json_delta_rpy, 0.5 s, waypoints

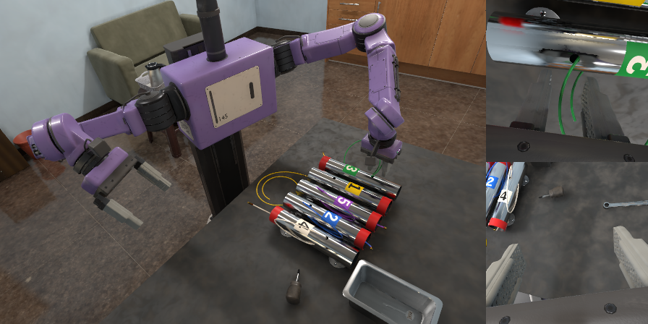R 411 -393 308, 58 40 -71, 57 -82 0, 94. L 517 235 81, -3 18 -98, -99 -17 0, 34. Base. Camera 881 -415 737, -67 36 -65, 56 82 -13

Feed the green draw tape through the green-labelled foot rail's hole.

{"right": {"position": {"x": -0.1, "y": 0.8, "z": 0.7}}, "left": {"position": {"x": 0.5, "y": -2.8, "z": 8.0}, "rotation": {"roll": 0.1, "pitch": 0.0, "yaw": 0.0}}}
